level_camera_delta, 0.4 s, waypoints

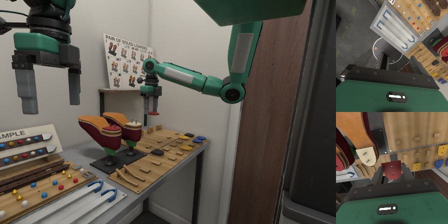R -77 140 785, 0 100 1, 55 -1 84, 53. L -227 52 336, 0 100 0, 7 0 100, 110. Base. Camera 353, 1 18 98, 100 -5 0

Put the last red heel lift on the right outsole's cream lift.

R431506462500500500490 L500500500500500500500 B500500500
